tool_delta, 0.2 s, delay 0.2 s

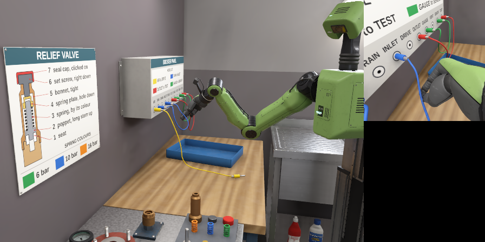R 6 311 1481, -66 74 -13, -2 16 99, 0, tips 9 41 123, 17 46 124, 6 44 64, -10 43 57. Base. Camera 599, 0 22 98, 100 -1 0

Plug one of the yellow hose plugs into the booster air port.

R525494471t506512496i502487494m500501499r500500500 B500500500
